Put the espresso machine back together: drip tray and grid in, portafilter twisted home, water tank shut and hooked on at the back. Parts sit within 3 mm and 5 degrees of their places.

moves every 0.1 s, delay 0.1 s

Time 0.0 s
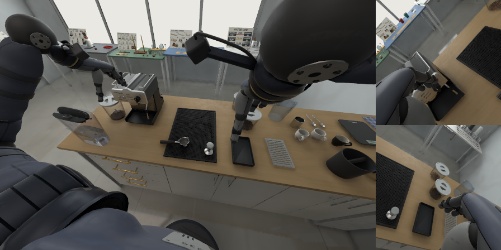C548 R531555304500600500539500592096t515488623i521606624m504606625r487607622l472604602e600507262 L428567356500600500460500408096t515512623i521394624m504394625r487393622l472396602e376568288 E524547

hold
B505500500
L500500500 B518500500
B533500500
B544500500
B547500501
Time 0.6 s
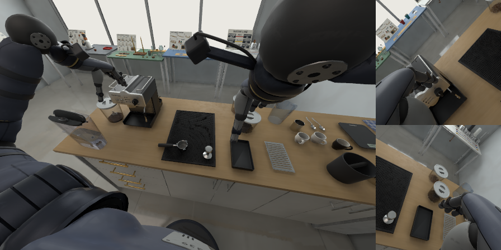C547 R532555304500600500539499592096t515488623i521606624m504606625r487607622l472604602e600507262 L428566356500600501460501408096t515512623i521394624m504394625r487393622l472396602e376569288 E524547

B543500501
B532500500
B516500500
hold
hold
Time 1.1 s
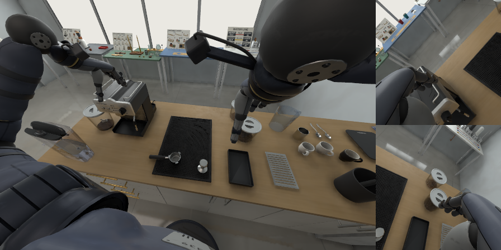C548 R531556304500600499539501592096t515488623i521606624m504606625r487607622l472604602e600507260 L428567355500600499460499408096t515512623i521394624m504394625r487393622l472396602e375568286 E524547

hold
hold
hold
hold
hold
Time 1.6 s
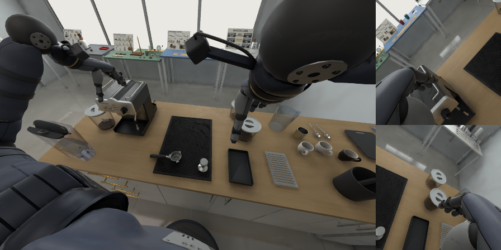C548 R531555304500600499539501592096t515488623i521606624m504606625r487607622l472604602e600507261 L428567356500600500460500408096t515512623i521394624m504394625r487393622l472396602e376568287 E524547

hold
hold
hold
E486503
E459510
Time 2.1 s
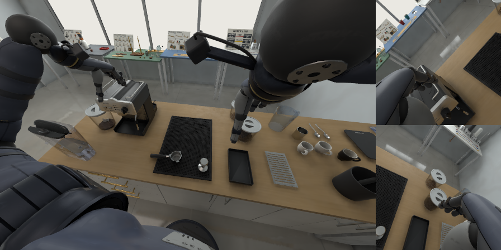C548 R531555304500600500539500592096t515488623i521606624m504606625r487607622l472604602e600507262 L428567356500600500460500408096t515512623i521394624m504394625r487393622l472396602e376568288 E524547

E425518
E395525
E379529
E379528
E397524
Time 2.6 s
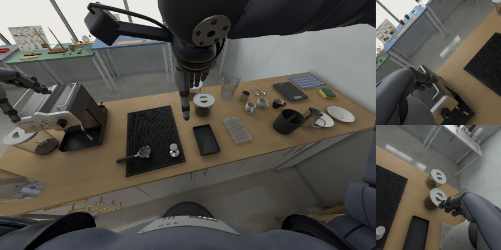C554 R494553311500600500493500600096t515488623i521606624m504606625r487607622l472604602e575505305 L379564310500600500506500400096t515512623i521394624m504394625r487393622l472396602e363566227 E497553

E429517
hold
hold
hold
hold
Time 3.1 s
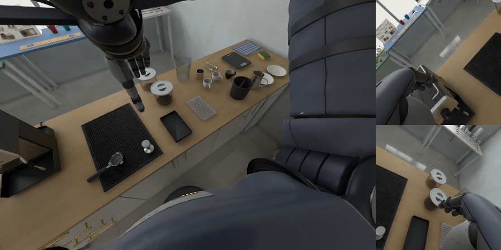C558 R470552306500600500463500593096t515488623i521606624m504606625r487607622l472604602e548504325 L360563270500600500537500407096t515512623i521394624m504394625r487393622l472396602e371565186 E479558

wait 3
Rt500499500i500502499
Rt500492497i500509496m500505498r500502499
Rt498485492i500517490m500512493r500509495l499505497
Rt500480487i500522484m500520486r500516490l499511492
Rt500484487i500517487m500515489r500517488l498517485
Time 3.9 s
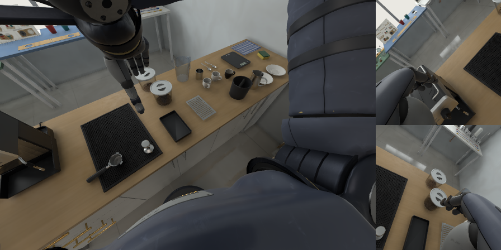C558 R470552306500600500463500593096t514476618i521616620m504615621r487612619l471607600e548504325 L360563270500600500537500407096t515512623i521394624m504394625r487393622l472396602e371565185 E479558

Rt503490491i500510490m500510491
Rt501496495i500504495m500506494r500508493
Rt498499498m500504497r500506495l500504495
Rt499500499l499504495
Rm500501500
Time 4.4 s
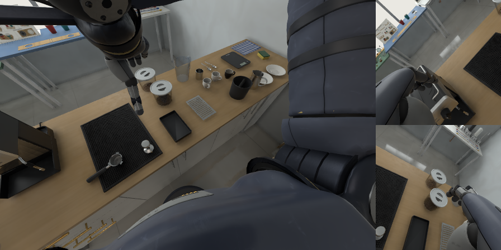C558 R470552306500600500463500593096t514464606i521629607m504630608r487630605l470621588e548504325 L360563270500600500537500407096t515512623i521394624m504394625r487393622l472396602e371565185 E479558

R500502499498500500500
R501505497494501501500
R501507495490501502500e506506504
R501509493486502502500e507508505
R501510490483503502500e508512508
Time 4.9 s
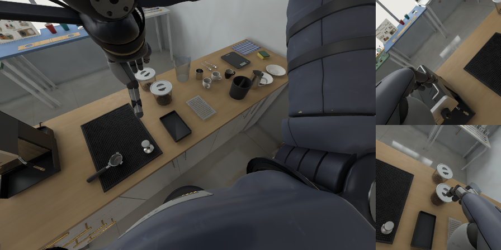C558 R470554304499599489464510593096t515464606i521630607m504631608r487631604l470624585e549505327 L360563270500600500537500407096t515512623i521394624m504394625r487393622l472396602e371565185 E479558

R501511488479504503500e511515509
R500510485475505505500e514517509
R499508483471506506500e516521510
R498504482468508506500e517523510
R497499483465511506500e518525509
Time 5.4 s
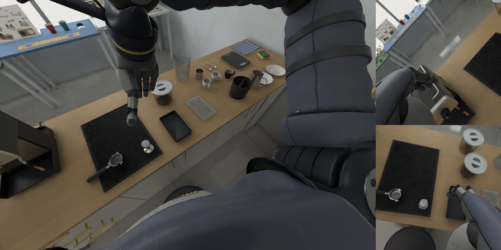C558 R469559294488583446470549582096t515464606i521630607m504631608r487631604l470624585e556514331 L360563270500600500537500407096t515512623i521394624m504394625r487393622l472396602e371565185 E479558

R496492485462513507500e521527508
R493485489459515508500e523531508
R491478497456518508500e525532506
R490473508454521508500e526532503
R489470521453523508500e527531500
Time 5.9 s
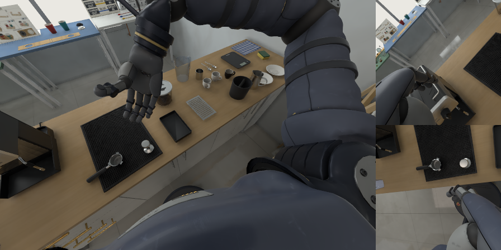C558 R464549288458521412477592532096t515464606i521630607m504631608r487631604l469624585e567529336 L360563270500600500537500407096t515512623i521394624m504394625r487393622l472396602e371565185 E479558

R490469536451526507500e529531497
R493472554449529506500e530532494
R498479571448532505500e530534492
R505492586447534504500e532532489
R516508597446535502500e532526485
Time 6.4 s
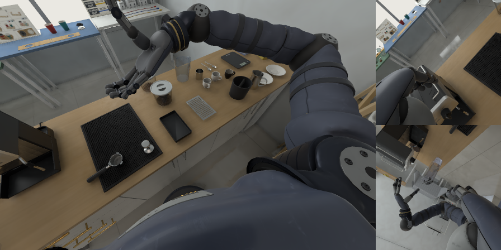C558 R459532318422448465463583458096t515464606i521630607m504631608r487631604l469624585e582547334 L360564270500600500537500407096t515512623i521394624m504394625r487393622l472396602e371565185 E479558

R527528605446537500500e532527482
R540546605446538499500e533522479
R554565599446538498500e532518477
R566579588448539497500e528517477
R569580578456539495500
